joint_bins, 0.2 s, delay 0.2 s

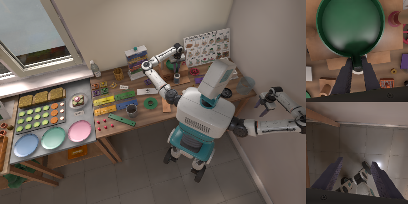R joints -25 123 19 117 -66 69 84, 383 -349 129, 0 0 -100, -75 -66 0, 70. L joints 104 69 -96 97 96 -97 -106, 448 398 142, -1 -1 -100, 72 -69 0, 23. Torso joints 388. Base. Camera -607 -68 1391, 44 32 -84, 52 -86 -5

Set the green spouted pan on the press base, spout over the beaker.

128 128 128 128 128 128 128 139 126 128 128 130 127 130 128 30 128 128 128 128
